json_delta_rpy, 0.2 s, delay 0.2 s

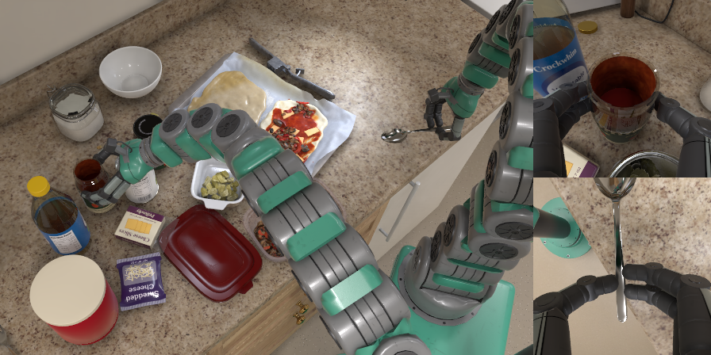R 170 -519 72, 17 13 -98, 60 -80 0, 4, tips 0 -12 129, 12 8 131, -12 9 130. L 799 -83 93, 74 41 -53, 48 -87 0, 60, tips 0 39 145, 12 -37 146, -12 -39 146. Camera 280 338 1071, 17 -50 -85, -92 -38 4

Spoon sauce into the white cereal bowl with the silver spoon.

{"right": {"grip": 0.00}, "left": {"position": {"x": 1.1, "y": 0.6, "z": 15.8}, "grip": 0.36}}
